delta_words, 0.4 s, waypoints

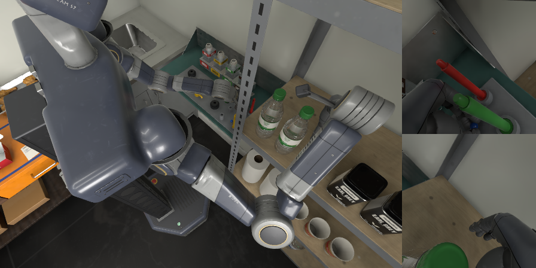R 315 514 309, 0 100 0, 58 0 81, 96, tips 15 -12 123, 21 106 124, 4 106 125, -13 107 122, -28 104 102. L 142 812 579, 0 100 0, -85 0 -53, 4, tips 15 -35 124, 24 -54 126, 6 -54 125, -10 -40 62, -21 -40 56. Base. Camera 1744, -6 87 49, 100 7 0

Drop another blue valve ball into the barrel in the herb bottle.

R right 0 tipaway 0 L left 30 up 49 away 25 tipaway 0 close 4t501490497i498507498m500505498r500499496l500500497 B500500500
